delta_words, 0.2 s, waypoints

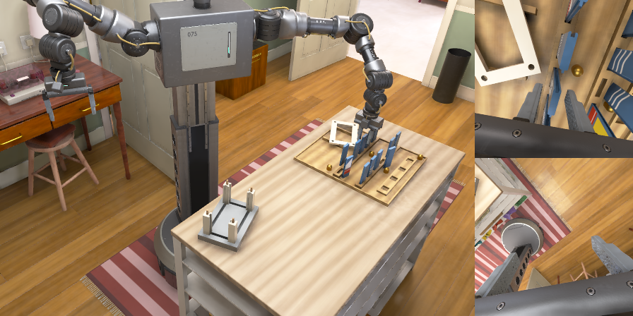R -484 696 1118, 0 100 0, -94 0 -35, 110. L 591 1049 1535, 0 100 0, 76 0 -65, 36. Base. Camera 1141, 2 61 79, 100 -3 0

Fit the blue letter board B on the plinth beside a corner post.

R right 0 L left 1 close 36 B500500500
